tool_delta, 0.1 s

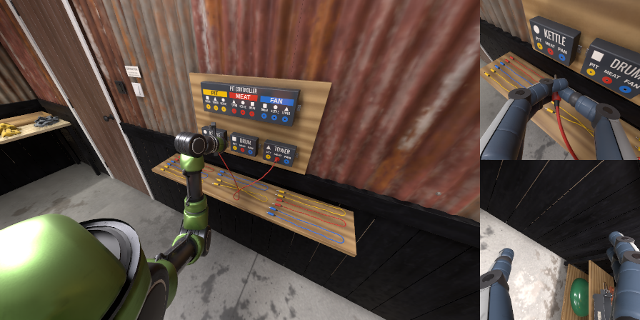R 379 777 110, 61 47 64, 66 -74 -9, 126, tips 0 -75 146, 12 74 147, -12 74 147. L -103 358 637, -9 51 86, 100 3 9, 0, tips 0 6 142, 12 2 142, -12 -13 148. Base. Head 27 34. Camera 1515, 0 57 82, 100 0 0

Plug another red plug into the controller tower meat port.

R500500500t500500500i500500500m500500500 L552510474479499509500t500481490i500513492m500532481 B500500500
